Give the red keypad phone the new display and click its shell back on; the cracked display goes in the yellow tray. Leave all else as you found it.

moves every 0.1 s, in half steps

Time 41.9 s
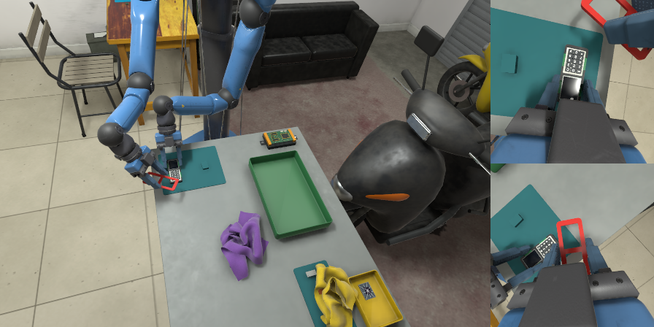C552 R446712395556581487476500403050e416676484 L450725422514584447404498472047e501701503

R502502512500512500500 L509472505
R501502520500526500500 L523446509500502500500
R502504530500540500500 L559450508500508500500
R501506536498552501500 L596466503499512498500
R502508540498556501500 L615472500496514498500
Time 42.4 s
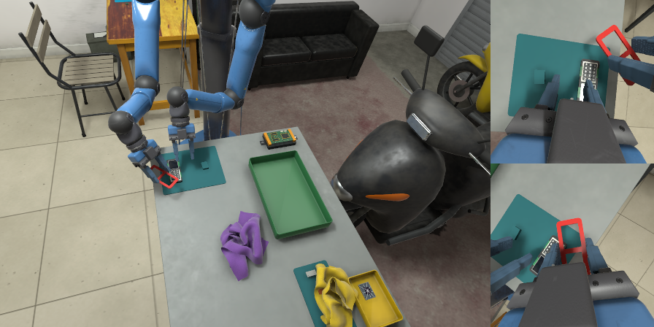C552 R446713402548582468444500417050e418687496 L465714423511583446402499479047e507703506

R502508540500558500500 L618474501496514498500
R498510541500558500500 L615476501497514497500
R496510539499556498500 L607478500497514497500
R495508538499554498500 L584484501499510498500
R495508535500548500500 L560488500499506498500
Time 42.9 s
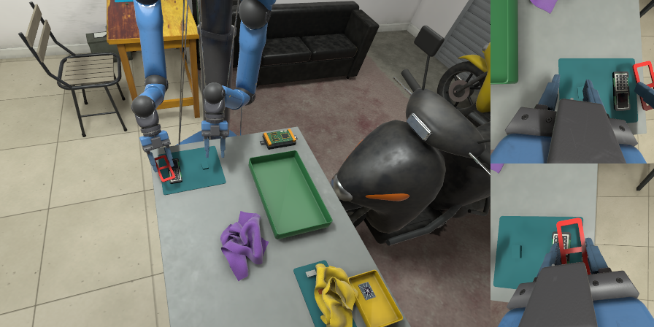C552 R445715412525581447410500457050e422698516 L493708423504582443400499491047e520705516

R499506527500536500500 L531494500
R500504518500524500500 L511500501
R499504511501512502500
R501502504500504500500
hold
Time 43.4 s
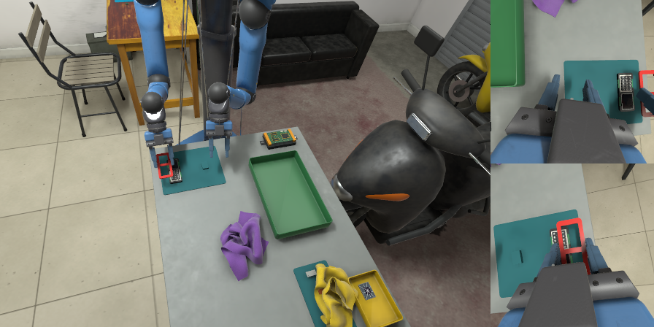C552 R444716415517581444404500472050e423700522 L495707423505582443400500492047e521705518

hold
R518510506
R532520510501502502500
R535524510
R532524510
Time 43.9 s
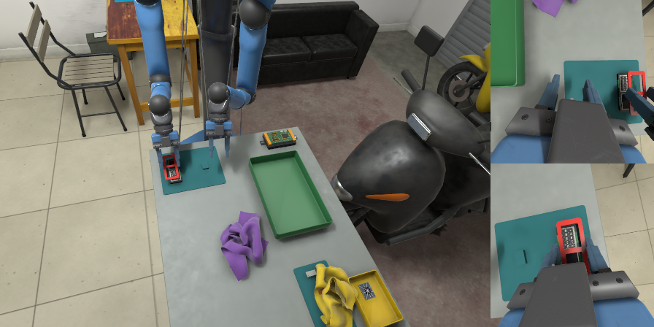C552 R450720417516582444404500473050e425700523 L495707423505582443400500492047e521705518

R522522508
R511522504
R504518502
R501514502
R501512502
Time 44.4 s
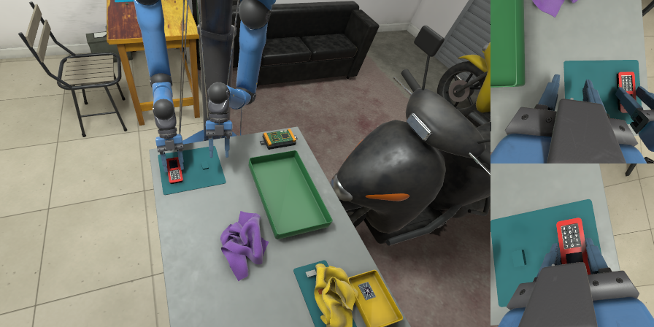C552 R452725417516581444404500473050e425701525 L495707423505582443400500492047e521705518

R501514502
R501518502
R501522502
R501524502
R501522502503500500500
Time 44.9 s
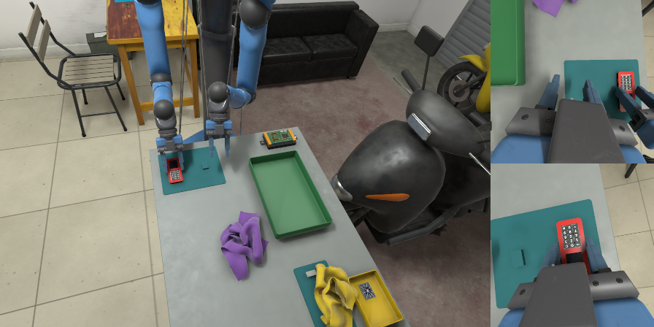C552 R452725417516581443404500473050e425701526 L495707423505582443400500492047e521705518

R501514502
R501506502
R501500502
R500494503
R500492503
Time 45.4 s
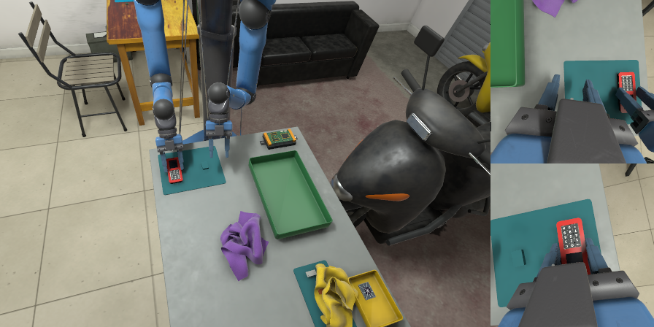C552 R452724417516582444404500473050e425701525 L495707422505582443400500492047e521705517

hold
hold
hold
R501504502
R501508502498500501520
hold
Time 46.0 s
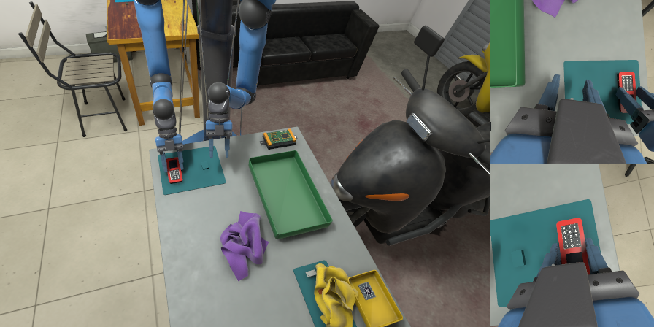C552 R452725417515581444404499473050e425701526 L495707422505582443400500492047e521705517

R503502503500500500500
hold
hold
hold
R500496503
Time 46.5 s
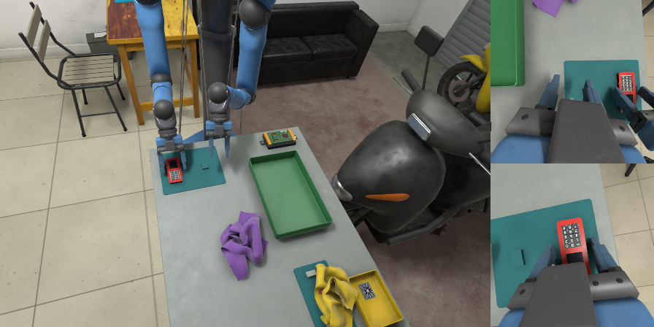C552 R452725417516581444404500473070e425701526 L495707423505582443400500492047e521705518

R496472508
R488444510
R457434502
R425438492
R408442486
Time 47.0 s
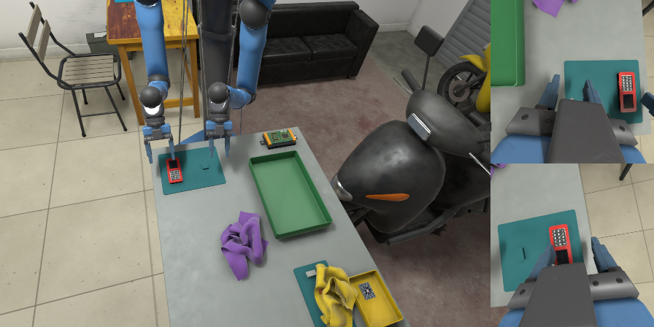C552 R440710417516581444404500473070e423700522 L495707423505582443400500492047e521705518

R406446484
R423458486
R447470492
R473484496
hold
